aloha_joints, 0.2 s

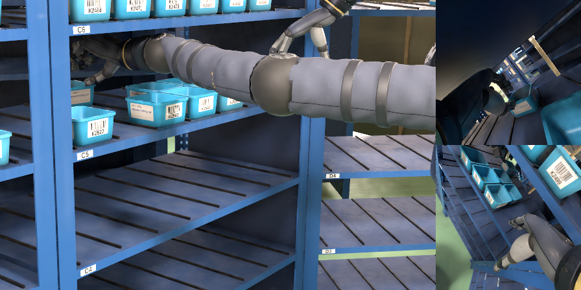R joints 29 136 -16 134 114 -43 30, 369 -350 1055, 0 0 -100, 100 0 0, 96, tips 15 -12 123, 21 106 124, 4 106 125, -13 107 122, -28 104 102. L joints 90 -12 -85 36 19 -23 67, 799 -185 1057, 66 -32 -68, -61 30 -73, 22, tips 15 -28 124, 23 -65 125, 7 -66 125, -10 -40 66, -22 -39 60. Torso joints 594. Camera 341 1218 1263, 13 -96 -24, -99 -13 2
[1.574, -0.208, -1.475, 0.620, 0.335, -0.399, 1.168, 0.23, 0.015, -0.028, 0.124, 0.023, -0.065, 0.125, 0.007, -0.066, 0.125, -0.010, -0.040, 0.066, -0.022, -0.039, 0.060, 0.508, 2.365, -0.282, 2.344, 1.988, -0.758, 0.529, 1.00, 0.015, -0.012, 0.123, 0.021, 0.106, 0.124, 0.004, 0.106, 0.125, -0.013, 0.107, 0.122, -0.028, 0.104, 0.102, 0.594]

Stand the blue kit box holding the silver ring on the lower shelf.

[1.568, -0.226, -1.484, 0.573, 0.372, -0.365, 1.138, 0.23, 0.015, -0.028, 0.124, 0.023, -0.065, 0.125, 0.007, -0.066, 0.125, -0.010, -0.040, 0.065, -0.022, -0.039, 0.060, 0.506, 2.365, -0.281, 2.343, 1.988, -0.758, 0.530, 1.00, 0.015, -0.012, 0.123, 0.021, 0.106, 0.124, 0.004, 0.106, 0.125, -0.013, 0.107, 0.122, -0.028, 0.104, 0.102, 0.594]
